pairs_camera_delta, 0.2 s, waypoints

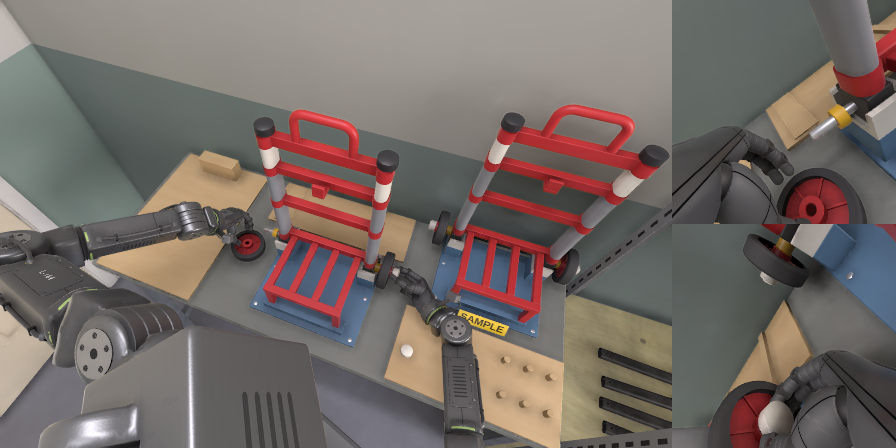R 149 126 902, -87 -46 20, 35 -28 90, 18, tips 12 22 104, 20 53 104, 6 51 104, -9 36 47, -19 35 43. L -250 28 971, 13 60 79, -37 77 -52, 39, tips 12 -14 104, 20 -65 106, 5 -65 105, -8 -33 55, -18 -33 50. Base. Camera 890, 0 -56 -83

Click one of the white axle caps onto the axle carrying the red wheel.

R: position x=-15 y=-5 z=+2 rotation rx=+0.1 ry=-0.3 rz=-0.4 grip=-16 thumb thumb_x=+4 thumb_y=+33 thumb_z=-15 index index_x=-3 index_y=-16 index_z=-6 middle middle_x=-2 middle_y=-14 middle_z=-6 ring ring_x=+0 ring_y=+0 ring_z=+0 little little_x=+0 little_y=+0 little_z=+0 | L: position x=-1 y=+0 z=+0 rotation rx=-0.1 ry=+0.1 rz=-0.1 grip=+1 thumb thumb_x=+0 thumb_y=+0 thumb_z=+0 index index_x=+0 index_y=+1 index_z=+0 ring ring_x=+0 ring_y=-1 ring_z=-1 little little_x=+0 little_y=+0 little_z=+0 | base forward=+0 left=+0 turn_left=+0.0
